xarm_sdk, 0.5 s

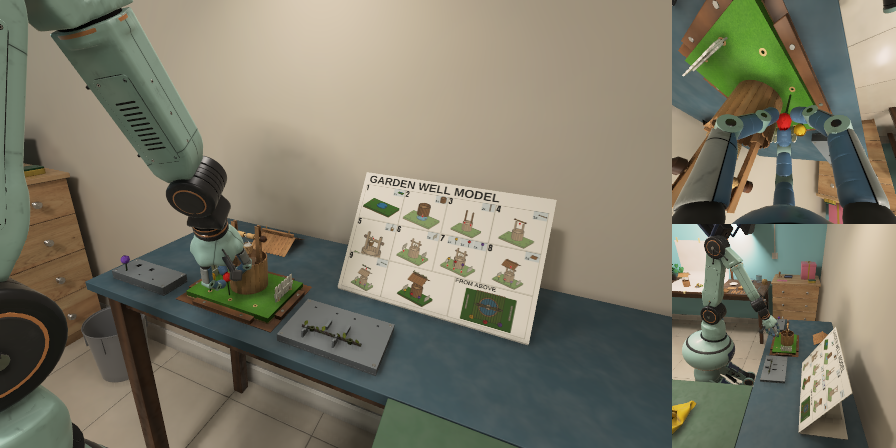R 344 15 80, 39 17 -90, -46 89 -3, 17, tips 0 -15 147, 14 9 147, -15 9 147. Base. Camera -148 -398 454, 87 31 -37, 35 -94 4
arm.set_servo_cartesian([344.2, 15.2, 80.0, -178.2, 25.5, -152.0])
arm.set_gripper_position(101)
arm.move_thumb(0.0, -15.2, 146.6)
arm.move_index(14.3, 8.9, 147.0)
arm.move_middle(-14.9, 8.8, 147.3)
base.move(0.0, 0.0, 0.0)

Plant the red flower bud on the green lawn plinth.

arm.set_servo_cartesian([345.6, 13.6, 72.0, -179.7, 23.1, -152.6])
arm.set_gripper_position(87)
arm.move_thumb(0.0, -14.5, 146.7)
arm.move_index(13.3, 8.1, 146.7)
arm.move_middle(-12.9, 7.7, 146.3)
base.move(-0.1, -0.1, 0.0)
